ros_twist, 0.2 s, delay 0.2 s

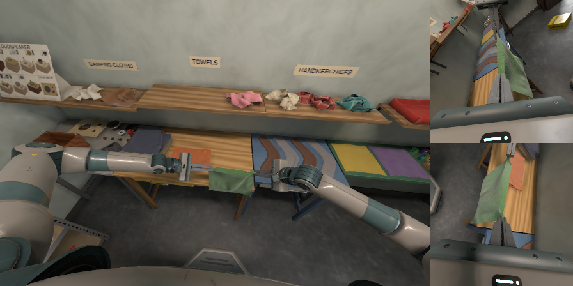R 528 -168 966, 47 45 -76, 85 0 52, 3. L 532 72 964, 30 -83 -48, -85 0 -53, 2. Base. Camera 134 8 1606, 67 7 -74, 10 -100 0

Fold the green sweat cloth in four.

right_twist: {linear: {x: 0.105, y: -0.002, z: -0.060}, angular: {x: 0.01, y: -0.06, z: -0.01}}
right_gripper: {position: 0.000}
left_twist: {linear: {x: 0.103, y: -0.001, z: -0.060}, angular: {x: -0.03, y: -0.06, z: 0.02}}
left_gripper: {position: 0.000}
cmd_vel: {linear: {x: 0.000, y: 0.000}, angular: {z: 0.00}}
